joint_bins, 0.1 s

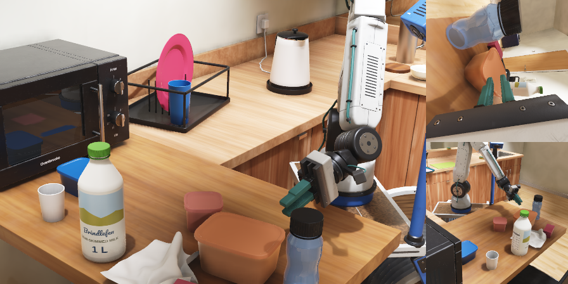R joints -74 3 141 60 -45 57, 507 417 125, 78 50 -37, 31 20 93, 16. Camera 787 1521 732, -10 -92 -38, -99 10 2

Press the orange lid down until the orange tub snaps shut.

137 129 120 138 144 112 18
